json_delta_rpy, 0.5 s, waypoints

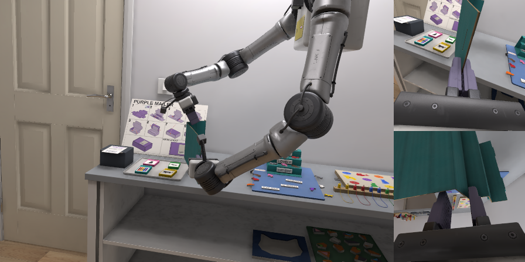R 456 -136 1008, -49 -12 -87, 24 -97 0, 30. L 381 172 920, 33 -94 1, -94 -33 0, 1. Base. Camera 232 1318 1250, 14 -97 -19, -99 -16 7

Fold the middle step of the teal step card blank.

{"right": {"position": {"x": 2.7, "y": 1.8, "z": 22.8}, "rotation": {"roll": 0.0, "pitch": 0.0, "yaw": -4.0}}, "left": {"position": {"x": 0.3, "y": 0.6, "z": 0.2}, "rotation": {"roll": 0.1, "pitch": -0.1, "yaw": 0.0}, "grip": 0.00}, "base": {"forward": 0.1, "left": 0.0, "turn_left": 0.0}}
